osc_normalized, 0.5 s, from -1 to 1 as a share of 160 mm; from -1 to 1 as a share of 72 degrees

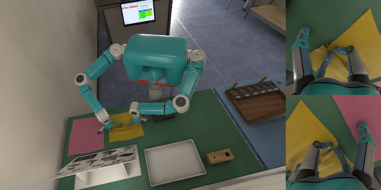R 474 -259 10, 1 1 -100, -86 -51 -1, 7, tips 0 -9 120, 76 0 121, 0 11 120, -77 0 121. L 386 -64 10, 1 0 -100, 86 51 1, 3, tips 0 10 120, 76 0 121, 0 -7 118, -76 0 122. Base. Camera 784 141 980, -55 -19 -81, -24 97 -7

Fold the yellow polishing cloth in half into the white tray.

[-0.001, -0.002, 0.039, 0.000, 0.000, 0.000, 1.00, 0.000, 0.151, -0.137, 0.014, 0.000, 0.000, 0.000, -0.196, -0.198, -0.013, 0.000, -0.010, 0.004, -0.001, 0.043, 0.000, 0.000, 0.000, 1.00, 0.000, -0.147, -0.131, 0.009, 0.000, 0.002, 0.000, 0.186, -0.190, -0.005, 0.000, -0.007, 0.000, 0.000, 0.000]
